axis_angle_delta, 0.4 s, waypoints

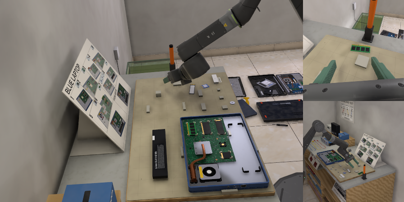R 704 94 74, 63 -51 -58, -62 -78 1, 81. Base. Camera 226 1138 724, 42 -72 -55, -89 -44 -10

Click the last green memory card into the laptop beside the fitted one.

position: 4.3 -6.4 -1.5; rotation: 0.21 0.13 -0.97 13.6
base: 0.0 0.0 0.0
